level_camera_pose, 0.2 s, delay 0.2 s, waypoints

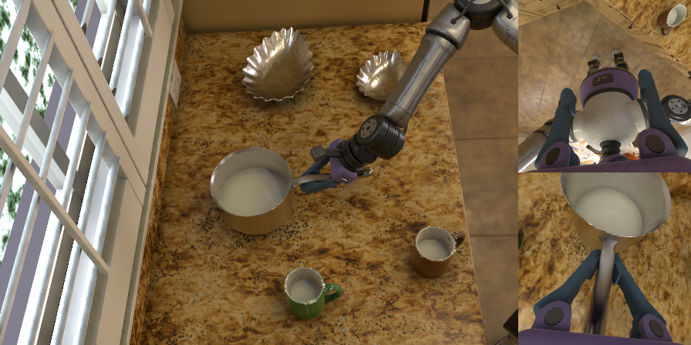R -16 1127 704, -70 72 0, 0 1 100, 10. L 492 764 336, 0 100 0, -68 0 73, 100. Camera 1236, -9 83 55, 99 11 0
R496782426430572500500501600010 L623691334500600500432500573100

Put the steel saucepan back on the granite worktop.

R495787426428570500500501600000
